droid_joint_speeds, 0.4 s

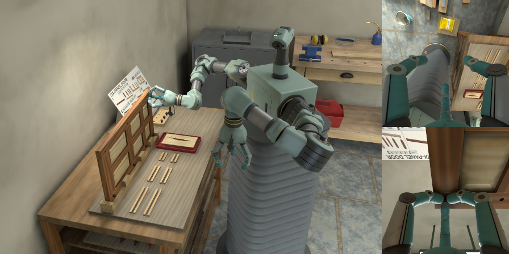R joints 52 76 -84 133 11 -118 86, 480 -485 1132, 82 -57 3, 49 72 50, 10, tips 0 -13 132, 11 5 132, -12 6 131. L joints 117 60 -87 120 -114 134 14, 372 290 1236, 0 0 -100, 100 0 0, 80, tips 0 48 146, 41 -24 147, -41 -24 147. Torso joints 462. Base. Camera 823 1202 2012, -27 -80 -53, -94 33 -3

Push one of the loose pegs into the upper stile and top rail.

[0.00, 0.00, 0.00, 0.00, 0.00, 0.00, 0.00, 0.91, 0.000, -0.018, 0.006, 0.024, 0.014, 0.013, -0.024, 0.014, 0.013, 0.00, 0.00, 0.00, 0.00, 0.00, 0.00, 0.00, 0.44, 0.000, 0.000, 0.000, 0.000, 0.000, 0.000, 0.000, 0.000, 0.000, 0.000, 0.000, 0.000, 0.000]
